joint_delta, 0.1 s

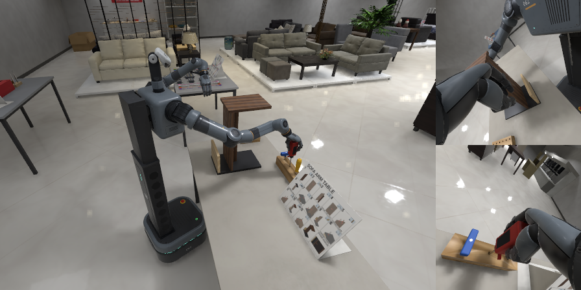R joints 41 48 -31 57 31 -58 52, 717 -503 943, 4 0 -100, 79 -61 3, 34, tips 3 23 121, 26 69 124, 6 76 125, -14 67 121. L joints 49 63 -19 116 125 -92 -43, 445 124 1197, -5 -11 -99, 32 94 -12, 10, tips 17 -34 123, 25 -60 124, 6 -60 125, -14 -61 120. Torso joints 728. Base. Camera -407 -1207 1799, 49 67 -56, 80 -59 -1

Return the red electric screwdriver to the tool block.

R502495497487499509498485t515544482i498474491m500479493r500500500 L502498498498499500500501t500500500i500501500m500500500r501500500 B500500500
